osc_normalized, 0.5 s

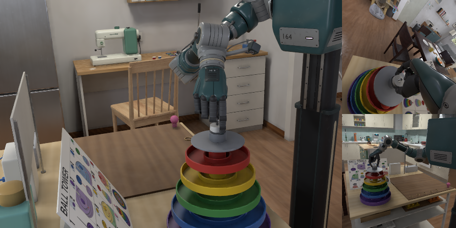R 562 83 295, -1 1 -100, 77 64 0, 15, tips 5 26 124, 24 67 126, 6 45 69, -10 42 63, -21 40 57. Base. Camera 1191 636 616, -62 -71 -33, -74 67 -5

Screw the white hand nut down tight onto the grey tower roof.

[0.000, 0.000, 0.000, 0.000, 0.000, 0.000, 0.63, 0.017, -0.097, 0.016, -0.032, 0.102, 0.018, 0.000, 0.000, 0.000, 0.000, 0.000, 0.000, 0.000, 0.000, 0.000, 0.000, 0.000, 0.000]
